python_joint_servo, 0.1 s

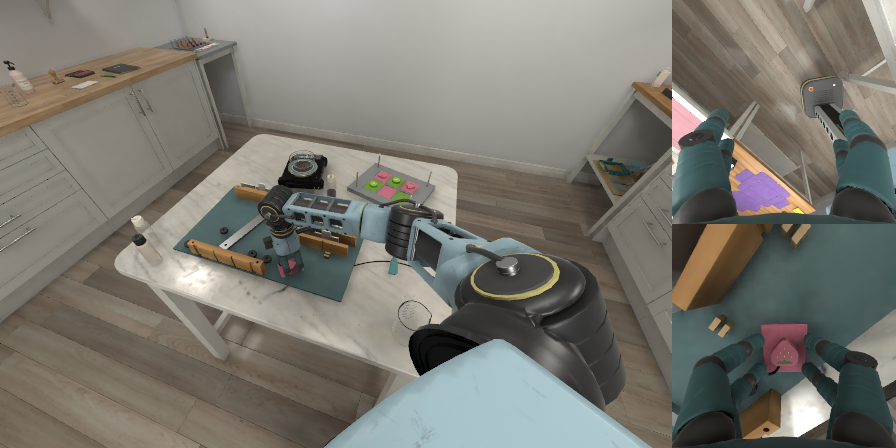R joints 49 37 -57 71 -122 84 45, 536 -270 31, 0 0 -100, -95 31 0, 40, tips 19 -28 131, 19 28 131, -19 28 131, -19 -28 131. L joints 170 69 -135 103 120 -115 109, 358 371 475, 0 0 -100, -19 -98 0, 112, tips 19 66 131, 19 -66 131, -19 -66 131, -19 66 131. Torso joints 813. Base. Head -43 46. Camera 113 -55 654, 51 -48 -71, -68 -73 0
right.servo_j([0.847, 0.648, -0.999, 1.248, -2.126, 1.472, 0.781])
right.gripper.move(0.040)
right.move_thumb(0.019, -0.028, 0.131)
right.move_index(0.019, 0.028, 0.131)
right.move_middle(-0.019, 0.028, 0.131)
right.move_ring(-0.019, -0.028, 0.131)
left.servo_j([2.960, 1.205, -2.353, 1.796, 2.103, -2.015, 1.908])
left.gripper.move(0.112)
left.move_thumb(0.019, 0.066, 0.131)
left.move_index(0.019, -0.066, 0.131)
left.move_middle(-0.019, -0.066, 0.131)
left.move_ring(-0.019, 0.066, 0.131)
torso.move(0.813)
base.move(0.000, 0.000, 0.000)
head.move(-0.750, 0.795)

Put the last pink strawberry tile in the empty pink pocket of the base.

right.servo_j([0.839, 0.641, -1.003, 1.234, -2.132, 1.455, 0.778])
right.move_thumb(0.019, -0.027, 0.131)
